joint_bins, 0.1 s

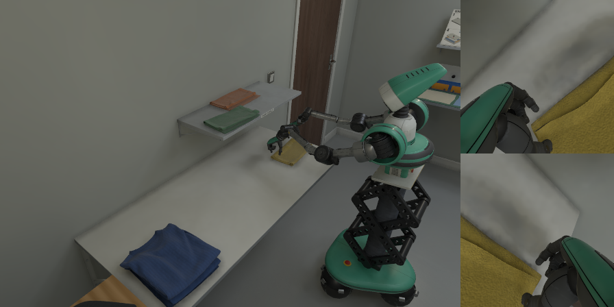R joints 63 6 -28 43 21 -65 8, 701 -149 40, -12 -3 -99, 99 11 -12, 32, tips 15 14 124, 15 79 125, 6 43 74, -10 41 65, -21 39 59. L joints 62 5 -37 49 22 -68 21, 686 97 43, -11 1 -99, -99 6 11, 32, tips 15 -15 124, 15 -79 126, 7 -44 74, -10 -40 66, -21 -39 59. Torso joints 262. Base. Camera -263 1669 1170, 55 -65 -53, -77 -64 -2

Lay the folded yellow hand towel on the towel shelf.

128 127 128 125 128 130 128 85 128 128 128 128 128 128 128 128 128 128 128 128 128 128 128 128 127 128 124 128 131 127 84 128 128 128 128 128 128 128 128 128 128 128 128 128 128 128 128 128 128 128
